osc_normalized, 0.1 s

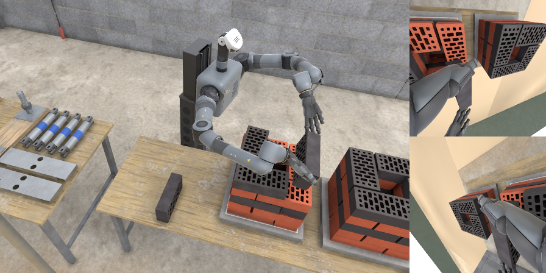R 705 -427 599, 69 71 14, 32 -13 -94, 28, tips 58 103 74, 33 143 97, 6 153 101, -23 150 89. L 665 -168 594, 79 -62 6, -6 2 100, 28, tips 58 -103 74, 33 -141 99, 6 -153 101, -23 -150 89. Base. Camera 631 -1282 1455, -32 62 -72, 87 50 5

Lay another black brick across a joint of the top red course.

[0.000, 0.000, 0.000, 0.000, 0.000, 0.000, 0.41, 0.000, 0.000, 0.000, 0.000, 0.000, 0.000, 0.000, 0.000, 0.000, 0.000, 0.000, 0.000, 0.000, 0.000, 0.000, 0.000, 0.000, 0.000, 0.42, 0.000, 0.000, 0.000, 0.000, 0.000, 0.000, 0.000, 0.000, 0.000, 0.000, 0.000, 0.000, 0.000, 0.000, 0.001]
